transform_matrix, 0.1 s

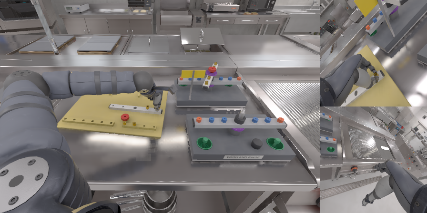R 458 -329 350, 0 0 -100, 100 0 0, 96, tips 15 -12 123, 21 106 124, 4 106 125, -13 107 122, -28 104 102. L 523 431 40, 3 0 -100, -90 -43 -3, 1, tips 15 -35 124, 17 -56 126, 7 -45 63, -10 -43 56, -22 -42 51. Base. Head 41 39. Camera 114 56 500, 58 51 -64, 66 -75 0
right matrix: 0.000 1.000 0.000 0.458 1.000 0.000 0.001 -0.329 0.001 0.000 -1.000 0.350; gripper: 0.096; thumb: 0.015 -0.012 0.123; index: 0.021 0.106 0.124; middle: 0.004 0.106 0.125; ring: -0.013 0.107 0.122; little: -0.028 0.104 0.102
left matrix: 0.428 -0.903 0.031 0.523 -0.904 -0.428 -0.001 0.431 0.015 -0.028 -1.000 0.040; gripper: 0.001; thumb: 0.015 -0.035 0.124; index: 0.017 -0.056 0.126; middle: 0.007 -0.045 0.063; ring: -0.010 -0.043 0.056; little: -0.022 -0.042 0.051
base: 0.000 0.000 0.000
head: 0.723 0.689

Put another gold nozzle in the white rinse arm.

right matrix: 0.000 1.000 0.000 0.458 1.000 0.000 0.000 -0.329 0.000 0.000 -1.000 0.350
left matrix: 0.428 -0.903 0.029 0.522 -0.904 -0.428 -0.001 0.432 0.013 -0.026 -1.000 0.040; gripper: 0.000; thumb: 0.017 -0.042 0.122; index: 0.018 -0.048 0.123; middle: 0.007 -0.045 0.062; little: -0.021 -0.041 0.051
